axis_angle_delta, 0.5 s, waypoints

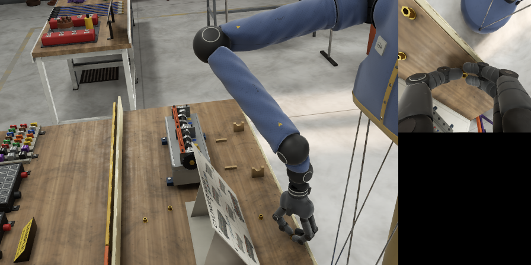R 446 98 21, 1 0 -100, -63 77 -1, 2, tips 0 -15 159, 15 6 157, -15 13 161. Base. Camera 873 1090 1081, -12 -84 -52, -98 17 -5

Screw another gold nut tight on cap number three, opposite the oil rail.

position: 1.2 -3.6 10.1; rotation: -0.01 0.02 1.00 12.9; gripper: 0.0; thumb: 0.0 0.5 -0.3; index: 0.0 -0.1 0.0; middle: 0.0 -0.8 -0.4
base: 0.0 0.0 0.0
